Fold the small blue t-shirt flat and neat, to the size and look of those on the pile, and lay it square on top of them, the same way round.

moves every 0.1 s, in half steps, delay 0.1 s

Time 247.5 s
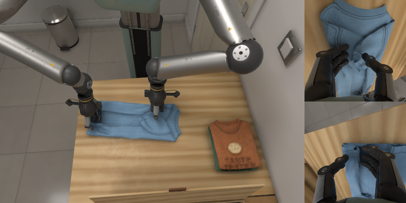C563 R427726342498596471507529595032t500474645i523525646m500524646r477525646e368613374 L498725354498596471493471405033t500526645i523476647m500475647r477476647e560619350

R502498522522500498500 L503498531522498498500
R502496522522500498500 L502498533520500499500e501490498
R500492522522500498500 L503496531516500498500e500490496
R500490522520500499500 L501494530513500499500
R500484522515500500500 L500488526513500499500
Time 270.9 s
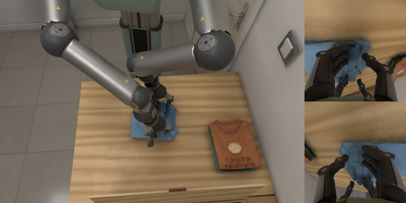C563 R506720330529596505405529509033t500474645i523525646m500525647r477524646e429616363 L506720362528596490596471496034t500527645i523476646m500475647r477476646e534605342

R534496501499502487500 L533496498499500487500e489496500
R534496501500502485500 L535496499499498487500e493502501
R532496500499502487500 L532496500499498487500
R530496499498500488500 L530496499499500487500
R530492501498500488500 L528492500498500488500
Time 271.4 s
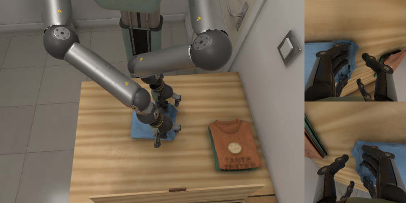C563 R516720329541591505409540510033t500474645i523525646m500525647r477524646e430619364 L516720361540591490591460497034t500527645i523476646m500475647r477476646e532605342

R523484501499500491500 L523484501499500493500e492478499
R516476502500502496500 L517474500500500496500e487462499
R507462503499500497500 L508462501
R497452503 L497454503
R484448502499500502500 L488450504e499456502
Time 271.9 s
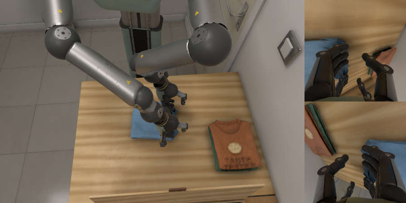C563 R521713329545589504411545509033t500474645i523525646m500525647r477524646e429616363 L521713361544589490589455497034t500527645i523476646m500475647r477476646e532596342

R481450505 L481450503499500502500e490446504
R483468504 L485468505e488460504
Le497486501
R499498502
hold
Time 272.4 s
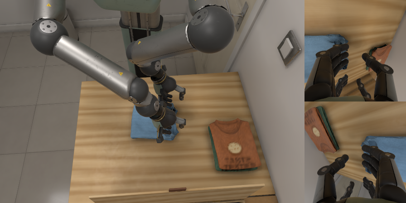C563 R518705329545589504411544509033t500474645i523525646m500525647r477524646e425611361 L518705361543590489590456497034t500527645i523476646m500475647r477476646e529589343

hold
hold
R490500504500500506500t500496500i500503500m500504500r500504500 L490500503500500504500t500504500i500496500m500496500r500496500
R483502506502500512500t500493500i500507500m500507500r500507500 L482504501500500511500t500507500i500492500m500493500r500492500
R479506504501498513500t500491500i500509500m500509500r500509500 L480506501500500515500t500509500i500490500m500491500r500490500
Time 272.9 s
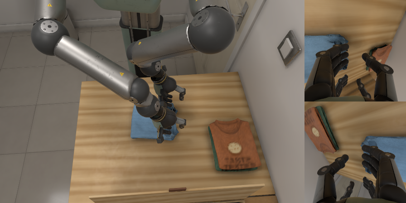C563 R517706329542591504409541509036t500472645i523526647m500526647r477526646e426610361 L517706361541591490591458497036t500528645i523474647m500474647r477474646e531589343

R474508505500498515500m500507500r500507500 L478508502502502516500m500493500r500493500
R472508506501500520500 L474508500501502518500i500496500
R470508505501500520500 L471510501501502520500
R471508508501498518500 L471510501501502520500
R472506506501498518500t500499500 L473508502501500518500e542518504
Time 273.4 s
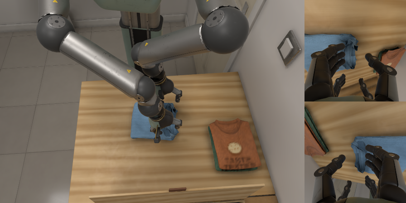C563 R509709330527596506404526509051t500465645i523534647m500534647r477534646e431607362 L510709360526596490596474495052t500535645i523466647m500466647r477466646e540590343

R476504506500498515500 L478506502502500516500e545524505
R481504505501500513500 L483504500501502513500e541520506
R488502504 L490502503e525514503
hold
hold
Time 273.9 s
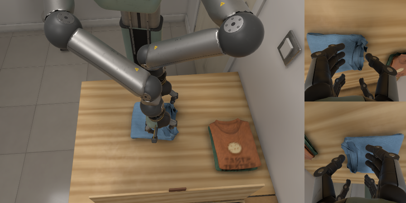C563 R505710331516598507402516509052t500464645i523534647m500534647r477534646e435606363 L506710360515598491599484494052t500535645i523466647m500466647r477466646e547594344

L497498501
R499500504t500502500i500498500m500498500r500499500 L497500501499500497500t500499500i500502500m500502500r500502500
R499508508500500489500t500505500i500495500m500495500r500495500 L492506499496498488500t500495500i500505500m500505500r500505500
R496516511501500477500t500509500i500491500r500492500 L486512497494498478500t500492500i500509500m500509500r500508500
R487522510501502470500t500505500i500495500m500495500r500495500 L482518497495498470500t500495500i500505500m500505500r500505500
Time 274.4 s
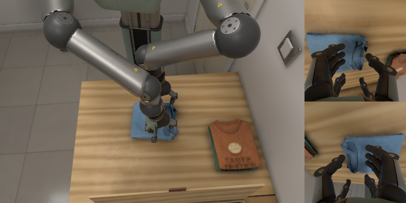C563 R505712332521597507403521509047t500466645i523532647m500532647r477532646e428609362 L505712360521597490598479495048t500534645i523468647m500468647r477469646e537596342

R485526505500504468500t500505500i500495500m500495500r500495500 L483524500497496469500t500495500i500505500m500505500r500505500
R490526504498504467500t500504500i500496500m500494500r500496500 L490528503497496469500t500495500i500504500m500504500r500504500e390528505
R494526504498502467500t500503499i500498500m500499499r500499500 L495526502497498469500t500498500i500501500m500501500r500501500
R496524505497502471500t500501500m500499500r500499500 L497522501497498471500t500495499i500503499m500503499r500502499
R499524504497502475500t500501500m500499500 L499522502497498475500t500498500i500501500m500501500r500501500
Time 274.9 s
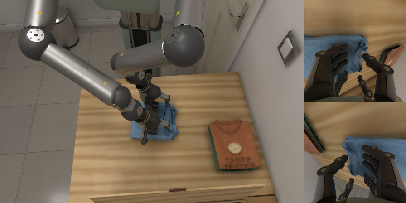C563 R503719332549587505413548511035t500473645i523525647m500526646r477526646e408621362 L502718359548587489587452498035t500527645i523475647m500475647r477475646e510605344

R506520502498502484500t500504500i500498500m500497500r500498500 L506518502498500484500t500498500m500502500
R511516500499502491500t500501500i500499500m500499500r500499500 L511514500499500493500t500500501m500500501
R520508499t500502500m500499500 L519510501t500499500m500501500
R525504502t500499500r500499500 L523506501t500500501m500499500
R526500500 L525502502m500500499
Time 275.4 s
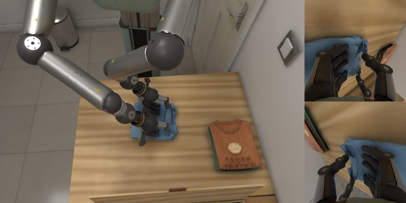C563 R506723332558581504419557511031t500475645i523524646m500524647r477525646e408626364 L505723359557581488582443500032t500525645i523476646m500476647r477476646e507610346

R527500502 L528500500m500499500
R528500500 L528500500m500501500
R528500500 L528500500m500500501
R526500500 L529500499t500500499
R527500502 L526500500
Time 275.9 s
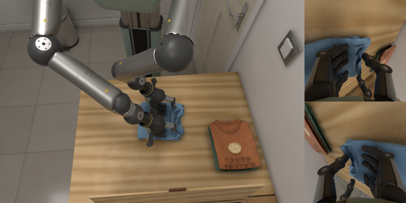C563 R513723332558581504419557511032t500474645i523524646m500524647r477524646e415627364 L513723359557582488582443500032t500525645i523476646m500476647r477476646e513609344

R528500500 L525500502
R528500500 L528498500e517490496
R525500502 L528500500
R523500501 L523500501
R522500500 L522498500
